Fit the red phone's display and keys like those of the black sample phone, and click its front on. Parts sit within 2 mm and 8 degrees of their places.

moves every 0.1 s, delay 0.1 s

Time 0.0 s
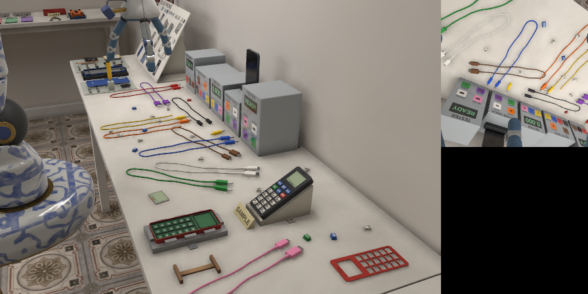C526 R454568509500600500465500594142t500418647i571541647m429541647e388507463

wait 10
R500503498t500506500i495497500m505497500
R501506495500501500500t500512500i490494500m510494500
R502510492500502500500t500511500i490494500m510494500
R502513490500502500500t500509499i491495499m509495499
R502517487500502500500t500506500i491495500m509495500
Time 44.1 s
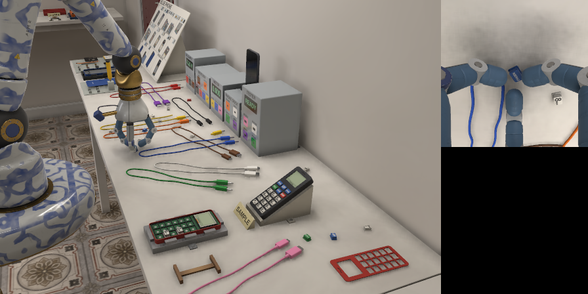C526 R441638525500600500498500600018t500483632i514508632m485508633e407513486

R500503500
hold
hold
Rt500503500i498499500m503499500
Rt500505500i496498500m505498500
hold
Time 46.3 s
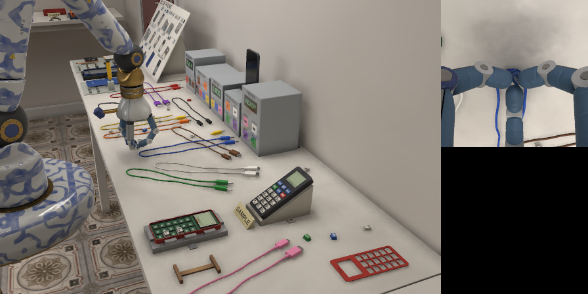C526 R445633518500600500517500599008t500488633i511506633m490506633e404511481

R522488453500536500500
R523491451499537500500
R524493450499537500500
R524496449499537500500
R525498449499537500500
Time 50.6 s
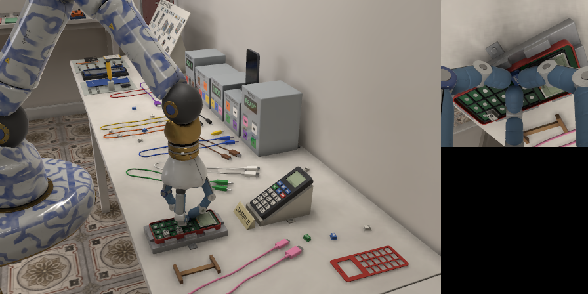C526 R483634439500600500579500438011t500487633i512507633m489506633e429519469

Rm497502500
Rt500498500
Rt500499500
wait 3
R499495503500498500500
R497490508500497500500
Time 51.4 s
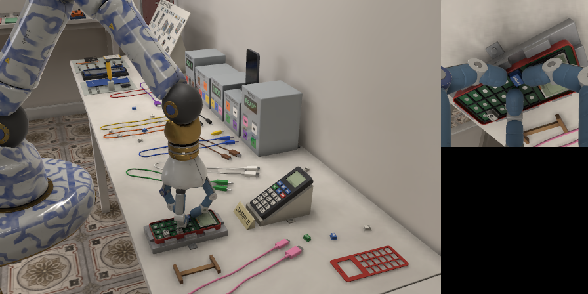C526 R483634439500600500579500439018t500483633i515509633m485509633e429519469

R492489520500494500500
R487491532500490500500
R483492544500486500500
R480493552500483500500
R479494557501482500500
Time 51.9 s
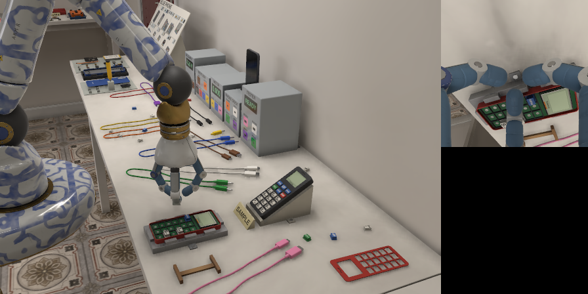C526 R477629454500600500588500453018t500483633i515509633m485509633e419514471

R478496558501482500500
R478498558501482501500
R477499558500482501500
R478499558501482501500
R477499558501482500500
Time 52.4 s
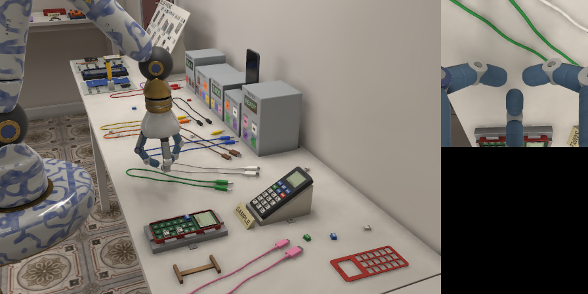C526 R465628484500600499599500484018t500483633i515509633m485509633e407510473

R477500558501482500500
R477501558501481501500
R478501558501481501500
R478501558501482501500
R478502556501483500500
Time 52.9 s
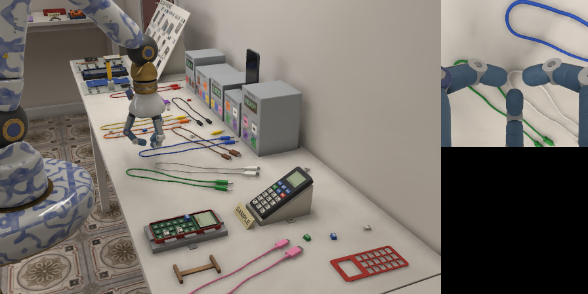C526 R453628514500600499598500518018t500483633i515509633m485509633e403511480

R480503553501483500500
R483503544501486500500
R487503535501489501500
R492503523501493501500
R494504515501495500500
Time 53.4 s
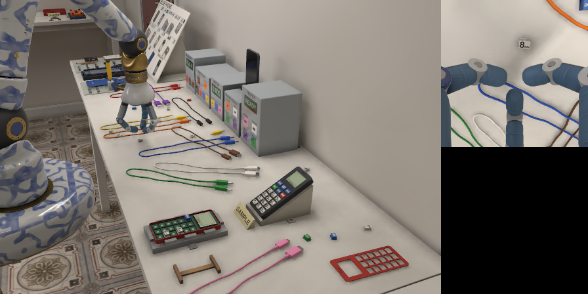C526 R444629537500600500591500542018t500483633i515509633m485509633e403514490

R497504507e498503507
R499503503500499500500
R500502502
R500501501
R500501500
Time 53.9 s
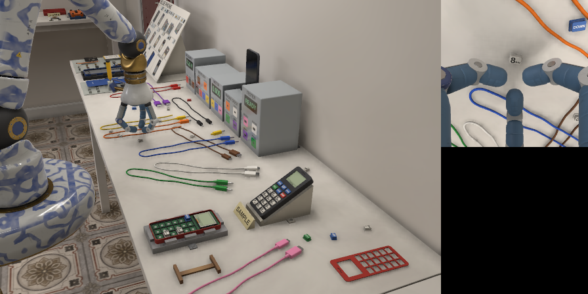C526 R443631540500600500589500545018t500483633i515509633m485509633e403515493

hold
hold
hold
R498506501500505500500
R497512502500511500500
R497515503500512500500
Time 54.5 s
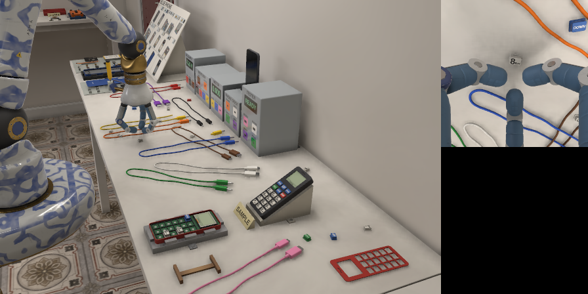C526 R442632540500600500591500542018t500483633i515509633m485509633e403516494

R498513502501509500500
R499510501501505500500
R499508499
R499505500
R500503500
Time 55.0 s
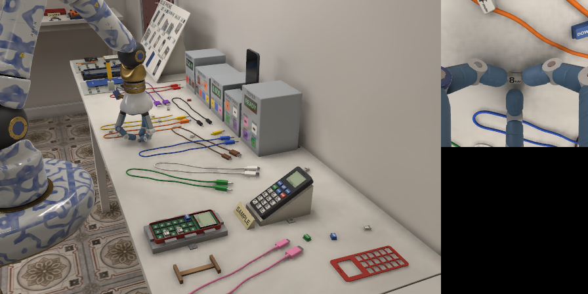C526 R441638541500600500596500530018t500483633i515509633m485509633e404518498

hold
hold
Rt500503500i497499500m503498500
Rt500505500i495497500m505497500
hold
Rt500502500i498499499m502499499
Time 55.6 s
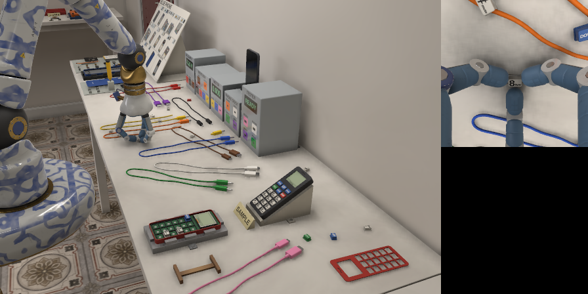C526 R441639541500600500595500530014t500486633i513508633m487508633e405518499

Rt500505497i493496495m508495494
Rt500503498i495497497m505497496
Ri495497497m505497497
Rt500504497i494497496m506496496
hold
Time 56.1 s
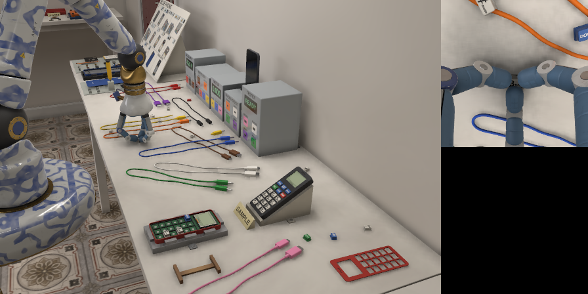C526 R441639541500600500595500530008t500488632i511506632m490506632e405518499

Rt500505497i493496495m507496495
Rt500506496i492496494m508495494
Ri491495494m509495494
R500496498500501500500i491495493m509494493
R501491494500503500500t500507495i490494493m510494493
R504487486500508500500t500508495i489494492m511494492
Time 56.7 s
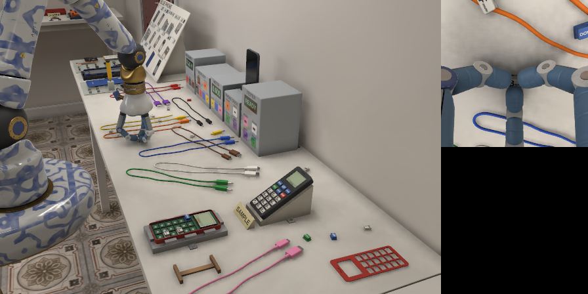C526 R441638541500600500596500529008t500488632i511506632m490506633e404518498

R507487476500513500500t500508494m511493491
R511486464500519500500t500509494i488493491m512493491
R513485453500524500500t500509493i487493490m513493490
R515486445499529500500t500510493m513492489
R517488441499531500500i486492489m514492489
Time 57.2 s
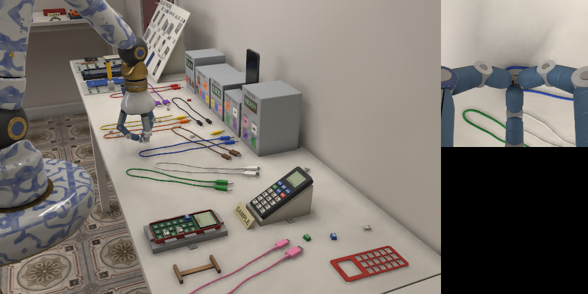C526 R446631523500600501600500497008t500488632i511506632m490506633e402513487

R518491439499532500500t500511492m514492488
R517494437499532500500
R517497438499532500500
R517498438499532500500
R518499438499532500500
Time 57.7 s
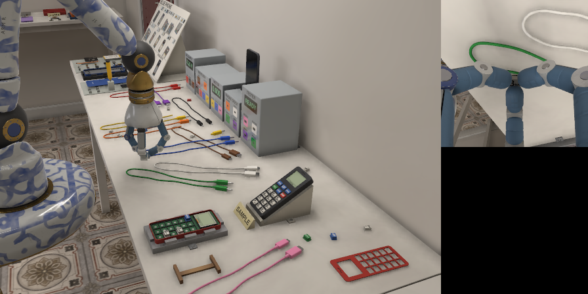C526 R454628495500600501586501448008t500488633i511506632m490506633e400509473

R518500437498532500500
R518501437498531500500
R518500437499531500500
R518500437499531499500t500510493m513492489
R517501438498531499500e527508506
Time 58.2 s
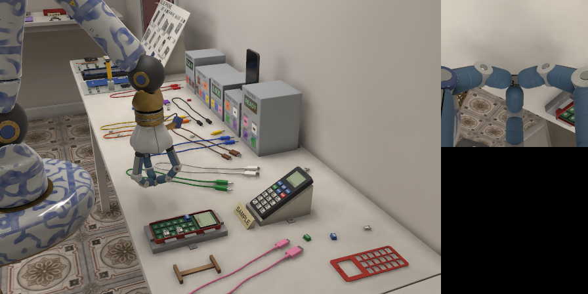C526 R464627460500600501539502408008t500488633i511506632m490506633e405509469

R516502442498530500500e531510506
R515502448499527500500e531512503
R512503458499521500500i486493489e527511499
R509504469499515500500e521509499
R506505481499509499500
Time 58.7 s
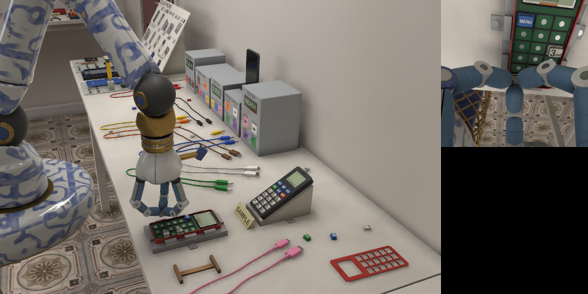C526 R472628434500600501494501400008t500488633i511506632m490506633e419514470

R503506489499505499500
R501505495
R501504498499501500500
R501502500
R500502501500500500500
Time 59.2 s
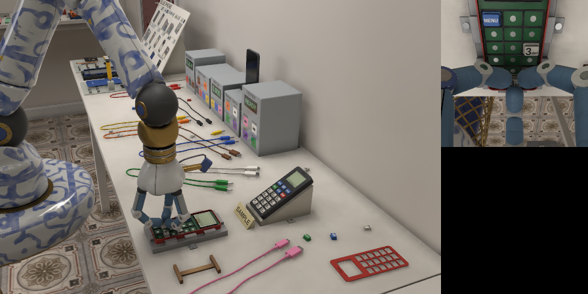C526 R473631429500600500486500401008t500488633i511506632m490506633e425517469

hold
hold
hold
R500502500
R500504500
R500504500
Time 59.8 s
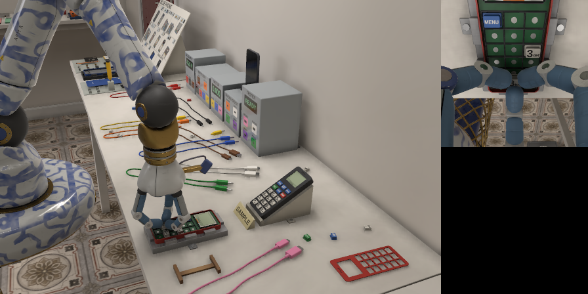C526 R473632430500600500486500401008t500488633i511506632m490506633e425517470

hold
R500501500
R500501500
hold
hold
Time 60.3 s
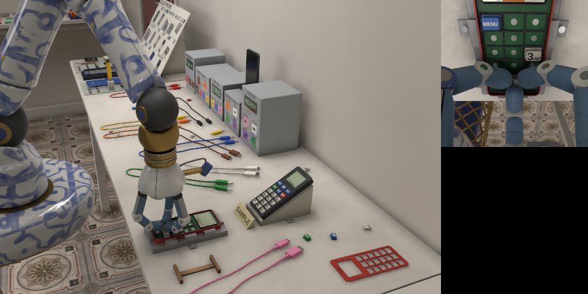C526 R473633430500600500486500401008t500488633i511506632m490506633e426518470

hold
R500500501
hold
R500500501
R500500501500501500500
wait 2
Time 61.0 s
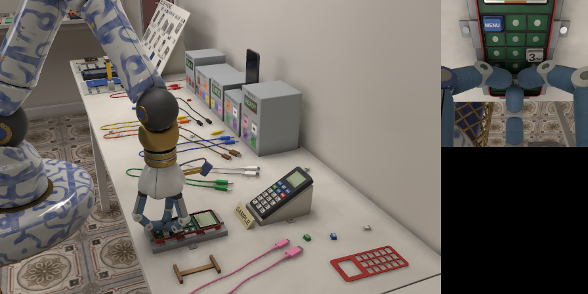C526 R473633430500600500486500401008t500488633i511506632m490506633e426518470

hold
R500499499
R501499499500499500500
hold
R500500500
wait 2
Rt500508495i490495493m510494493
Rt500503498i496498498m504498498
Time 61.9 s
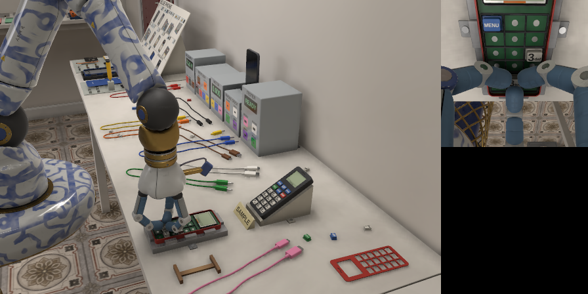C526 R473633430500600500486500401008t500488633i511506632m490506633e426518470

Rt500499500i501500500m499500500
Rt500498500i501501500m499501500
Rt500497500i502501500m498501500
Rt500495500i504502500m496503500
Ri503502500m496502500
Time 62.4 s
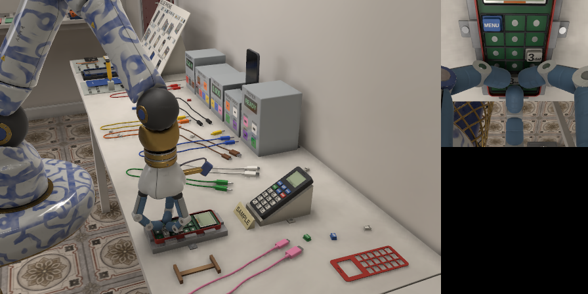C526 R473633430500600500486500401010t500487633i511506633m489506633e426518470

Rt500498500
hold
hold
R500495503500499500500
R501491508500496500500
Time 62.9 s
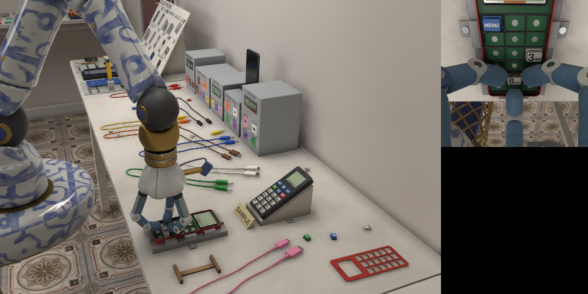C526 R473633430500600500486500401018t500483633i515508633m485509633e426518470

R501490519500491500500
R503492530500486500500
R503494542500480500500
R504495552500475500500
R504496559500472500500
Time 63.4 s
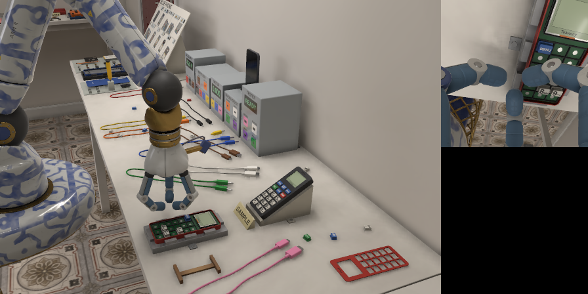C526 R474629445500600500511500401018t500483633i515509633m485509633e419515472

R505497561501471501500
R505498562501471501500
R505498561501471500500
R504499562501470500500
R504500562501470500500
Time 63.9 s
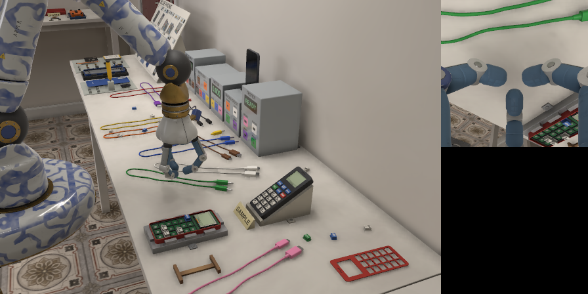C526 R476627477500600499560499420018t500483633i515509633m485509633e414514478

R505500562501471500500
R505500562501471500500
R505501561501471500500
R504501562501470500500
R504501562500471500500
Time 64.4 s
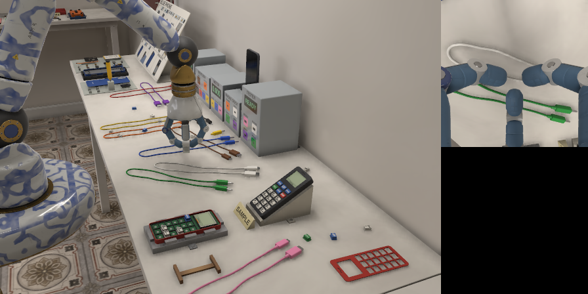C526 R479628509500600499592500462018t500483633i515509633m485509633e415517488

R504502561500471500500
R505503558501472500500e510517525
R504503553501474501500
R503503542501480500500
R503503532501485500500
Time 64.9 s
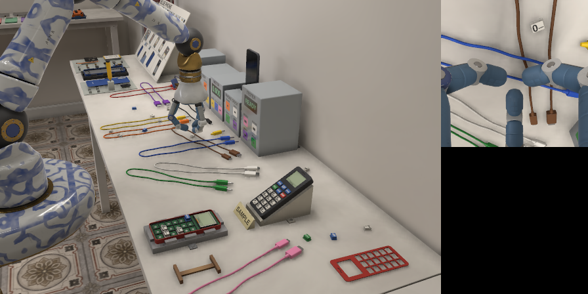C526 R480629539499600499599501510018t500483633i515509633m485509633e420525501

R502503521501490500500
R501504513501494500500
R500503507501496500500
R500503503
R501502501
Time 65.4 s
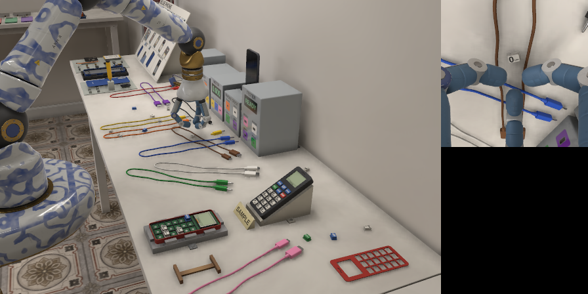C526 R481630547500600500597500525018t500483633i515509633m485509633e423530505

R501502500
hold
hold
hold
R497505501500493500500
R495511501500487500500
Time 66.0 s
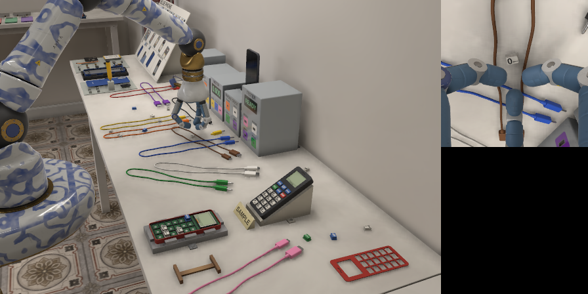C526 R481631547500600500597500525018t500483633i515509633m485509633e424531506

R495513501500485500500
R496512501500487500500
R497511501500492500500
R499509501
R500506500
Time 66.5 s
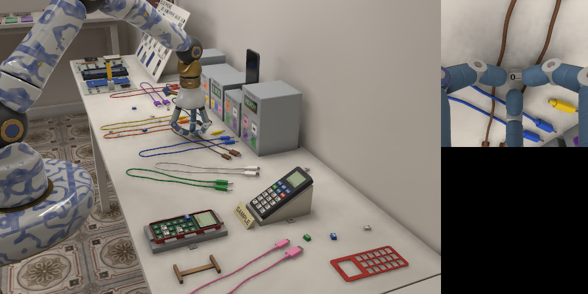C526 R479637548500600500590500544018t500483633i515509633m485509633e425532506

R500503500
hold
R500501500
Rt500503500i498498500m503498500
Rt500506500i496497500m505497500
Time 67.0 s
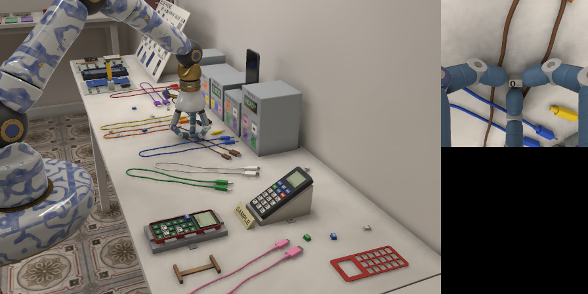C526 R479639548500600500589500545018t500483633i515509633m485509633e426533507

hold
Rt500502500i498499500m502499500
Rt500503497i495497496m506497496
Ri494497497
Rt500503498
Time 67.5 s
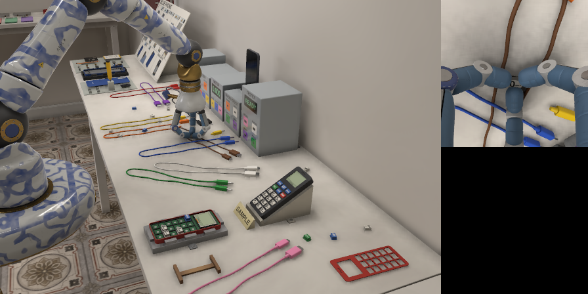C526 R479639548500600500590500545009t500488632i511506633m489506633e426533507

Rt500504498i494497496m506497496
R500500500i493497496
Rt500505497i493497495m507496495
Ri492496495m508495495
Rt500506496i492495494m508495494
R500496498t500507496i491495494m509495494
R500492495500502500500i490495493m510494493
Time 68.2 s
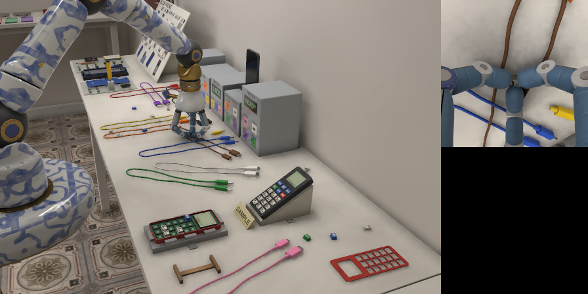C526 R479639548500600500590500545008t500488632i511506632m490506632e426533507

R499488487500507499500t500508495i490494492m511494492
R498487478500512500500i489494491m511493491
R497487467500518500500t500509494i488493491m512493491
R497487456500523500500m512492490
R496486447500528500500t500510493i487492490m513492490
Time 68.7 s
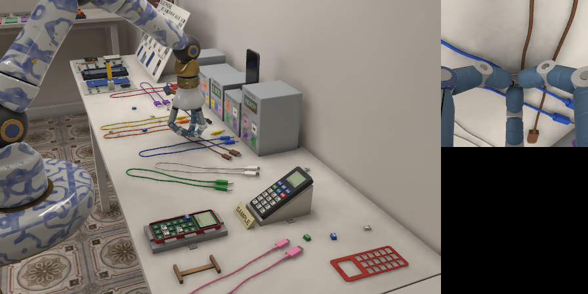C526 R478633537500600500597500525008t500488632i511506633m490506633e422527501

R495487442500531500500i486492489m514492489
R495490439499532500500t500511492m514491488
R495493439499532501500
R495496439499532501500m514492489
R496497438499532500500t500510493
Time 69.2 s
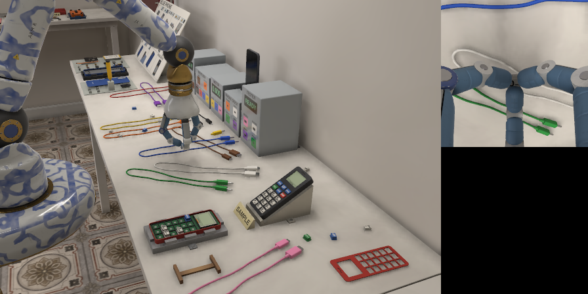C526 R476628507500600501595500470008t500488633i511506633m490506633e415517488

R495498438499531500500i487492490m513492489
R495499438499532500500
R495499439499532500500
R495500439499532500500
R495500438499531500500
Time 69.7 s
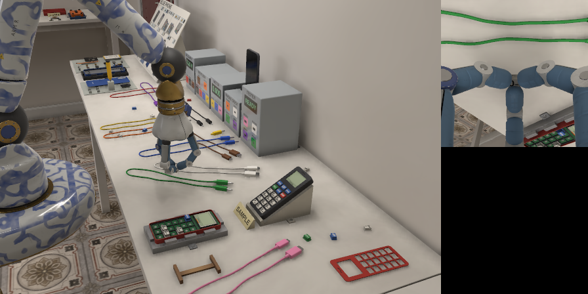C526 R473627475500600501563500423008t500488633i511506633m490506633e411512477

R496500439499531500500
R495501439499531500500e509502494
R495501440499530500500
R496501446499527500500i488493490m512492490
R497502454499524500500
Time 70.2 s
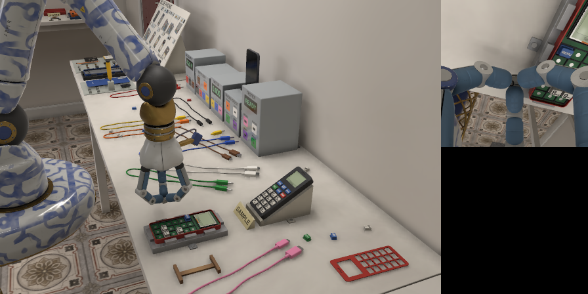C526 R471628443500600501513501401008t500488633i511506633m490506633e415513471

R497503465499518501500
R498504475499512500500
R499505485499508500500
R499505491499505500500
R500505496
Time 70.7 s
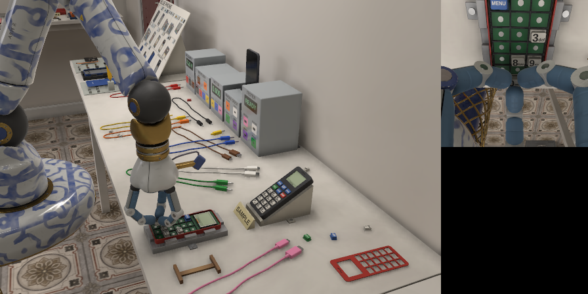C526 R470630429500600500487500401008t500488633i511506633m490506633e421515469

R500504498
R500502500500500500500
R500501501
hold
hold
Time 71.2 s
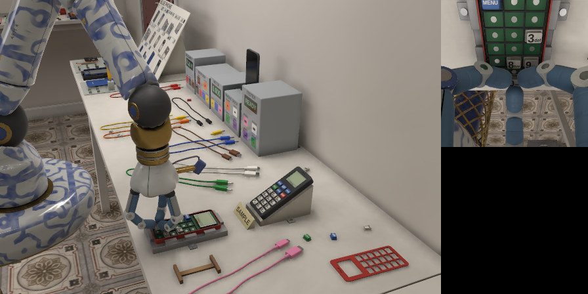C526 R470631428500600500486500401008t500488633i511506633m490506633e423516469

hold
R500502500
R500504500
R500504500
R500503500
hold
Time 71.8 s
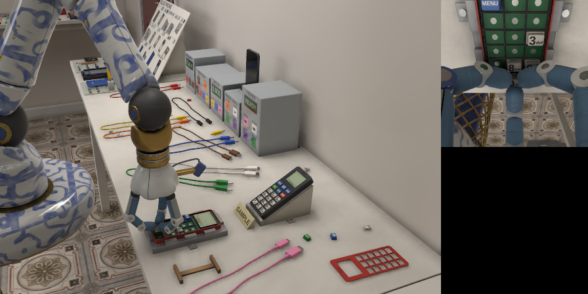C526 R470633429500600500486500401008t500488633i511506633m490506633e424516469

R501501500
hold
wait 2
Rt500507495i491494494m509494493
Rt500503498i497498498m503498498
Rt500499500i501500500m499500500
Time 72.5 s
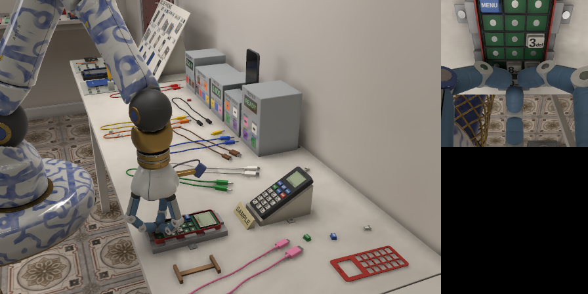C526 R470633429500600500486500401008t500488633i511506633m490506633e425517469

Rt500498500i501501500m499501500
Rt500497500i502501500m498501500
Rt500495500i504503500m496503500
hold
Rt500498500
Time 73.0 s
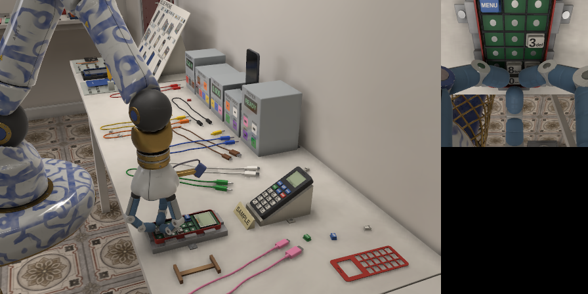C526 R470633429500600500486500401013t500485633i512507633m488507633e425517469

Rm499500500
hold
hold
R499495503500498500500
R497491507500496500500
R494490516500491500500
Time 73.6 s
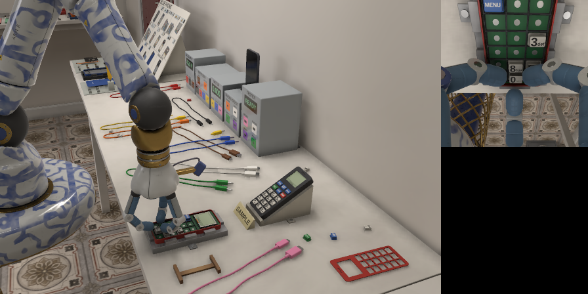C526 R470632429500600500488500401018t500483633i515509633m485508633e424516469

R491492527500485500500
R487494539500479500500
R483495547501474500500
R481496554501470501500
R480496557500468501500
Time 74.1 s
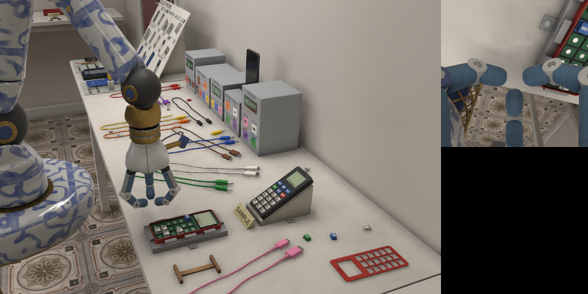C526 R464629445501600500517499402018t500483633i515509633m485508633e410511469

R480497558500467501500
R480498558501467501500
R480499558501468501500
R479499558501468501500
R479499558501468501500
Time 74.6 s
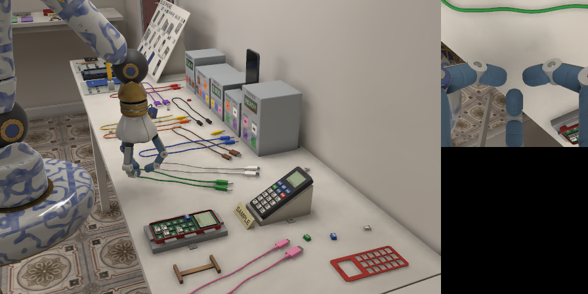C526 R452628477500600499573499432018t500483633i515509633m485508633e397508465

R480499558501468501500
R480500558501468501500
R479501559502467501500
R479501560502467501500
R480501559501467501500
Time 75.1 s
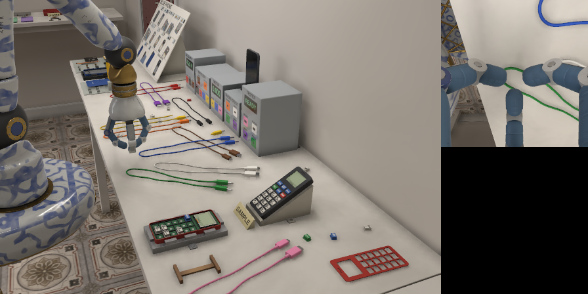C526 R442627507500600499599499484018t500483633i515509633m485508633e396508471

R480502558501467501500
R480502558501468501500
R481503554501471501500
R483503548501474501500e500509528
R486503539501478501500
